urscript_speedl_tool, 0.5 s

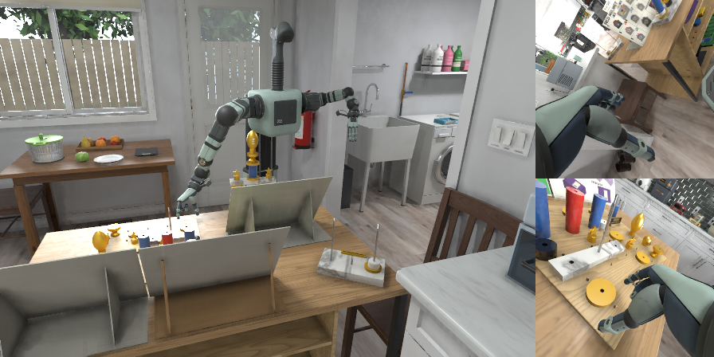R -346 671 1365, 16 93 -33, -88 -1 -47, 49, tips 12 -3 105, 13 81 105, 5 36 62, -8 33 55. L 475 459 1943, 1 100 0, 10 0 99, 81, tips 13 10 103, 18 -89 104, 3 -90 105, -11 -90 102. Base. Camera 1507, 0 34 94, 100 -1 0

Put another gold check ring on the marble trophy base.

speedl(in_tool([0.030, 0.025, 0.052, 0.00, 0.00, 0.00]), a=5) # right
rq_move(103) # right
set_thumb([0.000, 0.000, 0.000]) # right
set_index([0.000, 0.000, 0.000]) # right
set_middle([0.000, 0.000, 0.000]) # right
set_ring([0.000, 0.000, 0.000]) # right
speedl(in_tool([0.000, 0.000, 0.000, 0.00, 0.00, 0.00]), a=5) # left
rq_move(0) # left
set_thumb([0.000, 0.000, 0.000]) # left
set_index([0.000, 0.000, 0.000]) # left
set_middle([0.000, 0.000, 0.000]) # left
set_ring([0.000, 0.000, 0.000]) # left
set_base([0.000, 0.000, 0.000])
